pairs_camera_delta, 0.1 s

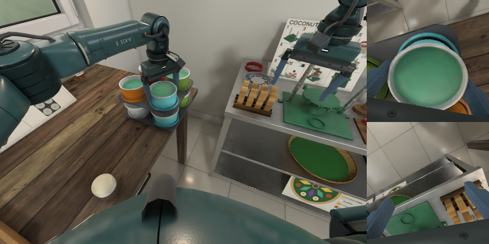R 315 -96 411, 0 68 74, -78 -46 42, 110. L -75 -112 555, 0 67 74, -79 45 -41, 104. Base. Camera 486, 0 -67 -74

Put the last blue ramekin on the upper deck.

R: position x=+0 y=+0 z=+0 | L: position x=+0 y=+3 z=+3 grip=-10
